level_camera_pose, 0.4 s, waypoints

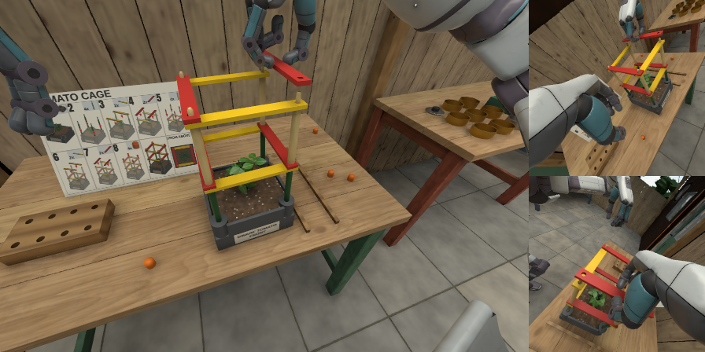R 22 114 416, -2 100 -4, -93 -3 -36, 8, tips 24 37 133, 26 76 135, 9 56 79. L -247 99 165, 0 100 0, -21 0 -98, 36, tips 21 -30 153, 34 -86 154, 9 -86 155. Base. Head -32 43. Camera 494, 0 68 73, 100 0 0
R506529354498600496407497464008t500500500i500500500m500500500 L438525291500600500479500402036t500500500i500500500m500500500 B500500500 E500500

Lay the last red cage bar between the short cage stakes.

R506533354500600495407498464000t501510496i501490495 E501500
